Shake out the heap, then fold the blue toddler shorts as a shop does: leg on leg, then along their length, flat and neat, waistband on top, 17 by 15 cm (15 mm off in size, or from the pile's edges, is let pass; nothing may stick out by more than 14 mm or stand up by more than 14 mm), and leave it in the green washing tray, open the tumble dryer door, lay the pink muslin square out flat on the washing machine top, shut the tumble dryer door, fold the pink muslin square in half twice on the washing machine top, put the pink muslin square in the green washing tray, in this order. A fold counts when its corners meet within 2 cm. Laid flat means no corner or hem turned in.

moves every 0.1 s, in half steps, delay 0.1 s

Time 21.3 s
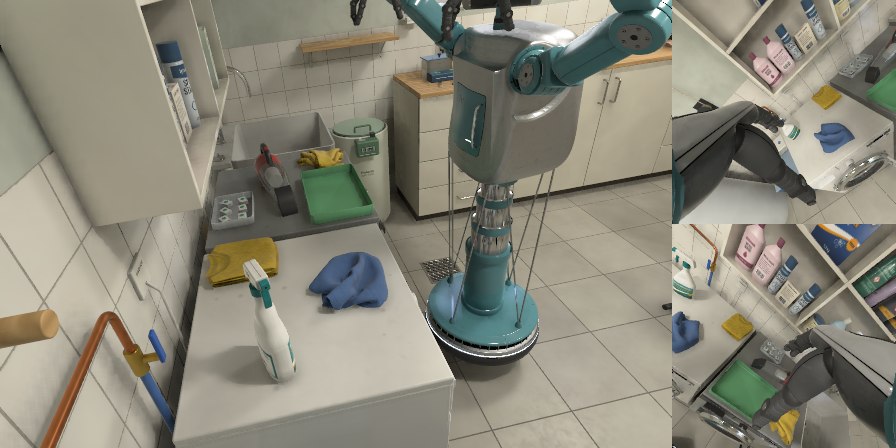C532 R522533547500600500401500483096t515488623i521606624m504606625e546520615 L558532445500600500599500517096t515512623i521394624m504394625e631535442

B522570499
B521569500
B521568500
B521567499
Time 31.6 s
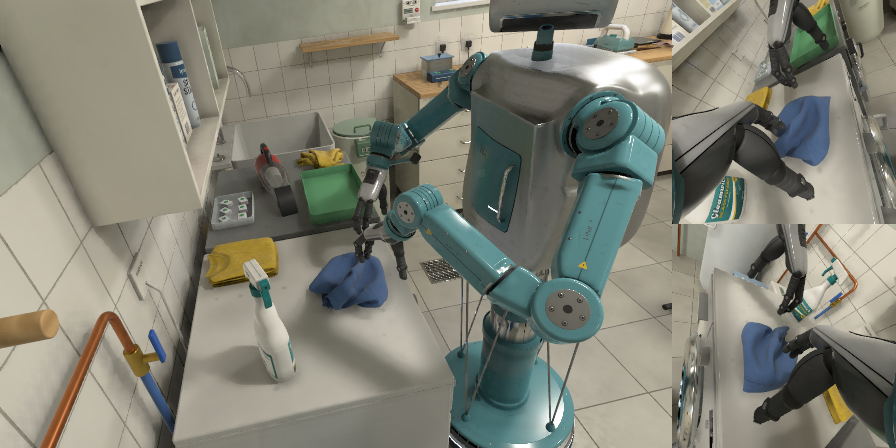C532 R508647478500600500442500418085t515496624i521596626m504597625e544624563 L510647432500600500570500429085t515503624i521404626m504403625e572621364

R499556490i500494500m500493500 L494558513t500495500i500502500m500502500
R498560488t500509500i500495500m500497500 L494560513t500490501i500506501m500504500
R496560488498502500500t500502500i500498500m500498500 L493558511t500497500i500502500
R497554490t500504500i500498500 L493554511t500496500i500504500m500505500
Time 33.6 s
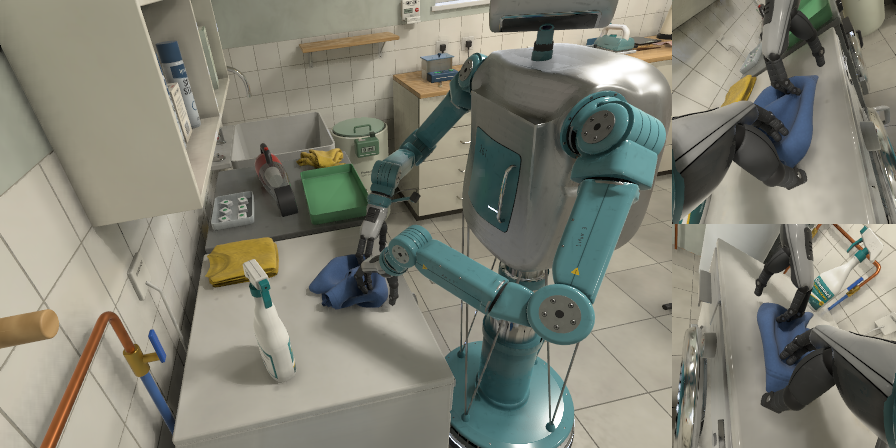C532 R508670474500600499442500419060t515510624i521584625m504585626e551631560 L507671437500600500570500429060t515491624i521416626m504416625e576628370

R500506500 L500506500
R500506500 L500506500
R500504500 L500506500
R500504500 L500506500
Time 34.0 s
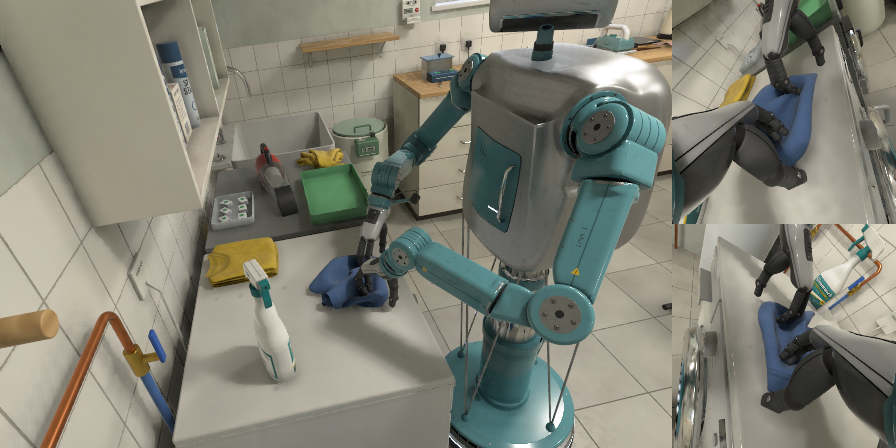C532 R508671474500600499442500419060t515510624i521584625m504585626e551631560 L507672437500600500571500429060t515491624i521416626m504416625e576629371

L500506500
R500504500 L500508500
hold
hold
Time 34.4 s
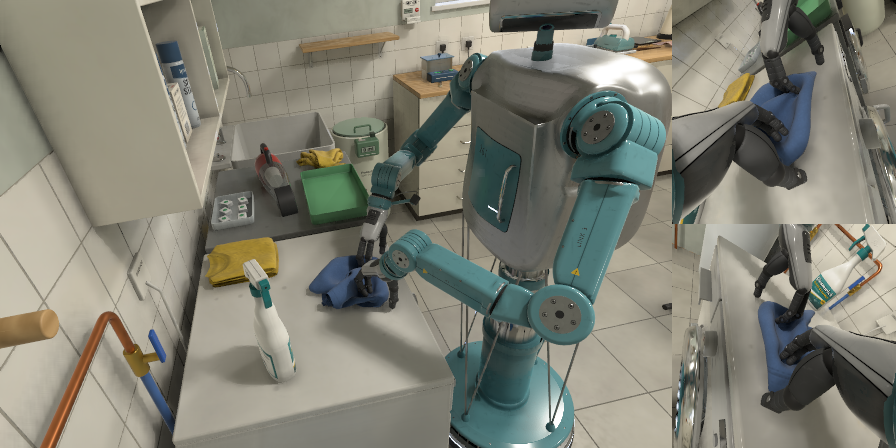C532 R508672474500600499442499419060t515510624i521584625m504585626e552631560 L507673437500600500570500429060t515491624i521416626m504416625e576629371

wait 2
Rm500500499 L500502500
R500502500 L500504500m500499500
R500504500 L500506500
R500504500 L500508500
R500504500
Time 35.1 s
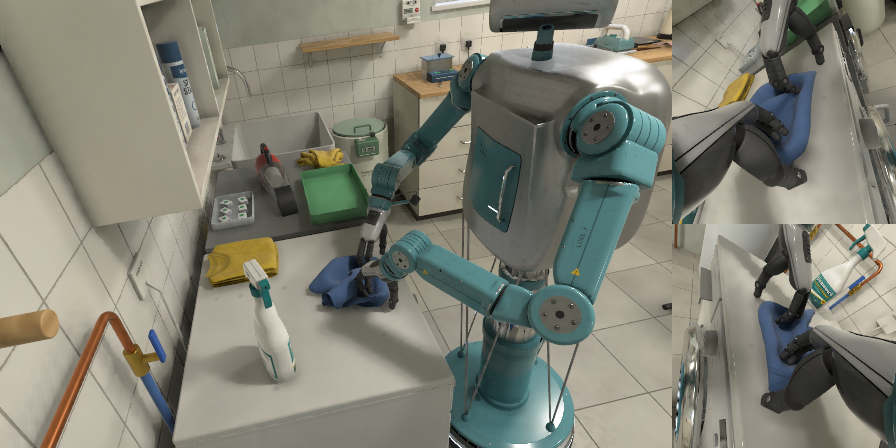C532 R508672474500600499442499419060t515509624i521584625m504585625e552631560 L507674437500600500570500429060t515491624i521416626m504416625e577629371

Rm500500501
R500504500
Li500499500m499498501
R500504500
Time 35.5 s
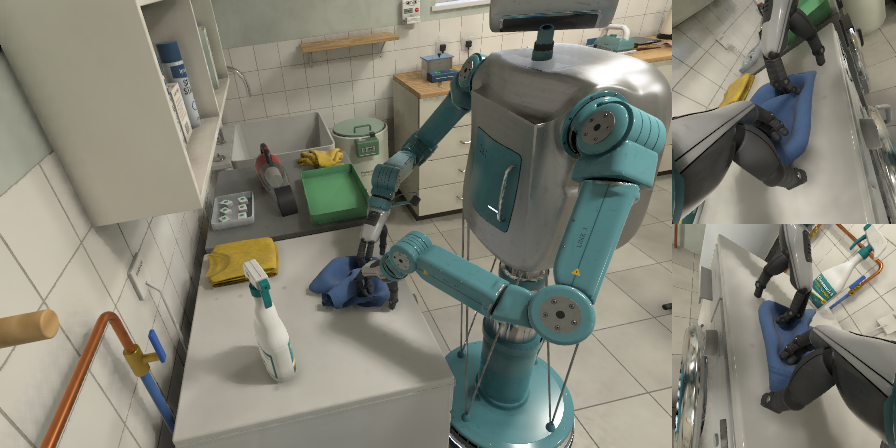C532 R508673474500600499442499419060t515509624i521584625m504585625e552631560 L507674437499600500570501429059t515491624i521416626m504417625e577629371

Lm500497501
R500504500 Lm500497501
R500504500m500499500 Li500499499
R500506500 L500508500
hold
R500504500
L502506498m500497502
Li501499501m500496502
Li500500501
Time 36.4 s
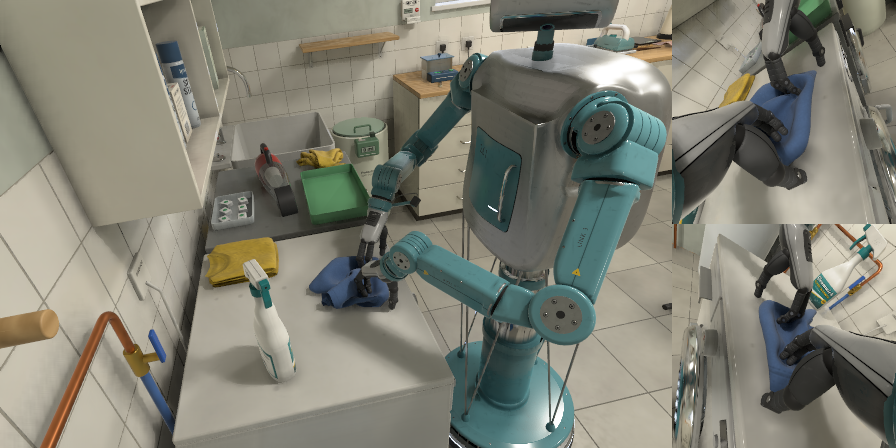C532 R508673474499600499442499419059t515509624i521584625m504584625e552631560 L507674437499600500570501429060t515491624i521415625m504416625e577629371

Rm500501500
Rt500502500i500499500m500498500 L500508500t500498500i500502500m500500501
Rt500505500i500495500m500495500 Lt500495500i500505500m500505500
Lm500505500
Rt500505500i500495500m500495500 L502506498t500496500i500505500m500505500
Rt500504500i500495500m500495500 Lt500496500i500505500m500505500
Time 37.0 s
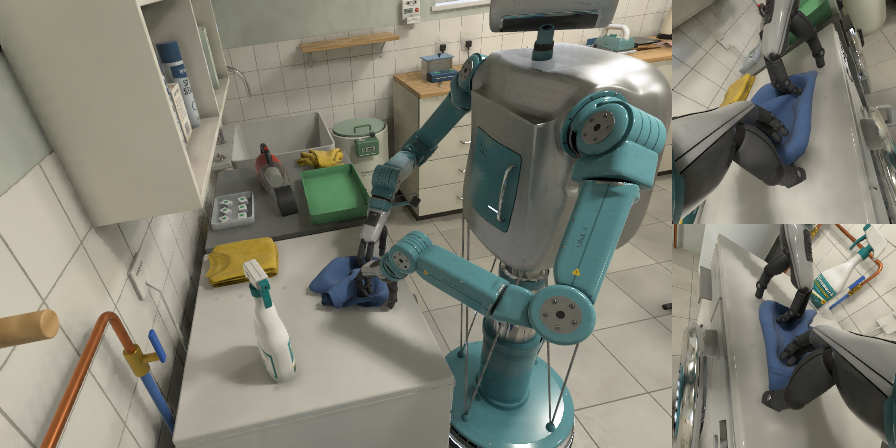C532 R508673474499600499442499419052t515513624i521581625m504581625e552631560 L507674437499600501570501429053t515487624i521419626m504419625e577629371

Rt500504500i500495500m500495500 Lt500496500i500505500m500505500
Rt500504500i500495500m500495500 Lt500496500i500505500m500505500
Rt500504500i500495500m500495500 Lt500496500i500505500m500505500
Rt500504500i500495500m500495500 Lt500496500i500505500m500505500
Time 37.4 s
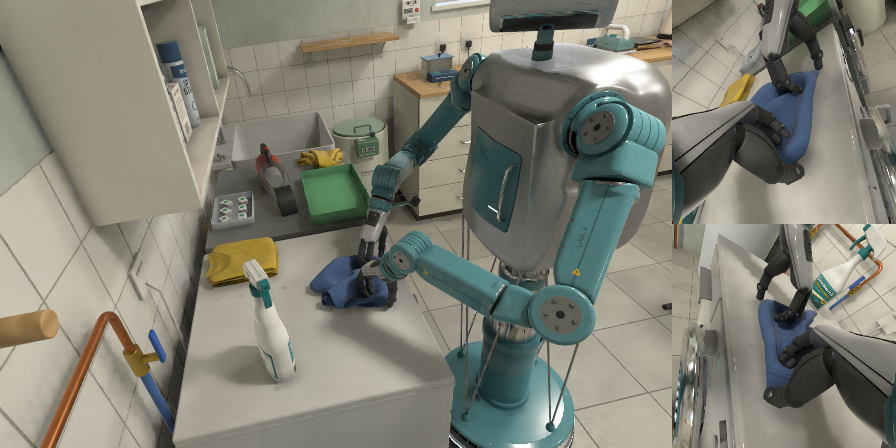C532 R508673474500600499442499419044t515518624i521577626m504576625e552631560 L507674437499600500570501429044t515483624i521424626m504424625e577629371

R500506502t500504500i500494500 Lt500496500i500506500m500505500
Rt500504500i500494500m500495500 Lt500496500i500506500m500505500
Rt500504500i500494500 L502508498t500496500i500506500
Rt500504500i500493499m500495500 Lt500496500i500507500m500504501
